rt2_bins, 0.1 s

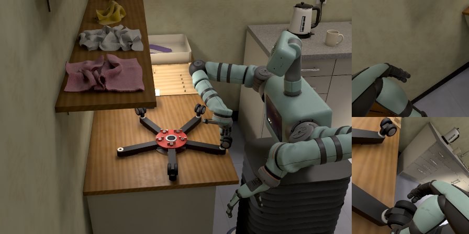R 258 -172 99, 1 4 -100, -55 -83 -3, 61, tips 13 3 104, 20 76 105, 5 76 105. L 361 470 311, 0 0 -100, -98 -18 0, 81, tips 13 10 103, 18 -89 104, 3 -90 105. Base. Camera 650 1226 1123, -10 -84 -54, -99 12 0

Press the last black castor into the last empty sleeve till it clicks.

0 128 128 139 128 128 128 63 128 128 128 128 128 128 128 128 128 128 128 128 128 128 128 0 128 128 128 128 128 128 128 128 128 128 128 128
